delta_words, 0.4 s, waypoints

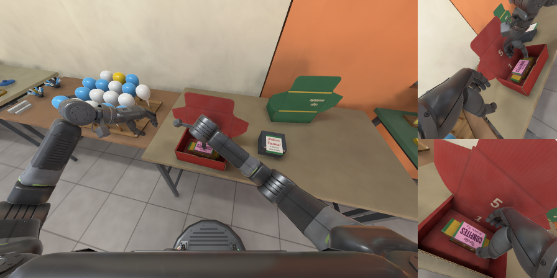R -7 514 407, -4 100 2, 30 -1 95, 69, tips 15 5 125, 21 89 125, 4 89 125, -13 89 122, -27 91 108. L -247 421 392, 18 97 16, -71 24 -66, 42, tips 15 -18 125, 21 -75 125, 4 -75 125, -12 -76 122, -28 -78 109. Base. Head 0 50. Camera 632, 0 78 63, 100 0 0

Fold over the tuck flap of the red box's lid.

R right 88 up 28 near 34 tipaway 6 cw 5 tipleft 12 close 5t500502500i500496500m500496500r500496500l500494501 L right 49 up 45 away 27 tipaway 2 ccw 6 tipright 2 close 7t500496500i500502500m500501500r500503500l500502500 B500500500 E500499
